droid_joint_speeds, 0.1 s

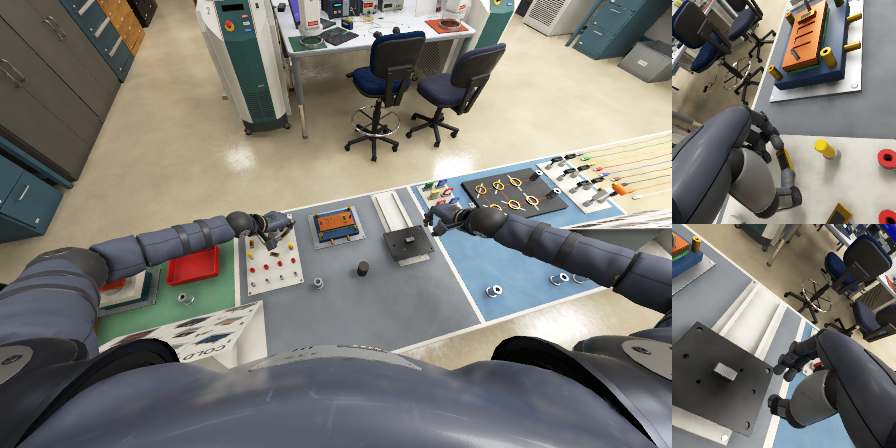R joints 37 67 -71 104 34 -36 47, 489 -318 98, 0 0 -100, 98 21 0, 23, tips 15 28 124, 24 66 126, 6 66 125, -10 40 66, -21 39 59. L joints 45 46 -85 87 47 -25 16, 508 185 18, 0 0 -100, -77 64 0, 14, tips 17 -26 107, 17 -66 108, 6 -44 67, -10 -40 60, -21 -40 54. Torso joints 889. Base. Head 0 59. Camera 119 0 735, 52 0 -85, -1 -100 0

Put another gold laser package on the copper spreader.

[0.00, 0.00, 0.00, 0.00, 0.00, 0.00, 0.00, 0.76, 0.000, 0.000, 0.000, 0.000, 0.000, 0.000, 0.000, 0.000, 0.000, 0.000, 0.000, 0.000, 0.000, 0.000, 0.000, 0.00, 0.20, 0.36, 0.59, -0.31, -0.66, 0.62, 1.00, 0.000, 0.000, 0.000, 0.000, 0.000, 0.000, 0.000, 0.000, -0.018, 0.000, 0.000, 0.000, -0.010, -0.006, -0.011, 0.000, 0.000, 0.000, 0.00, 0.00, 0.00]
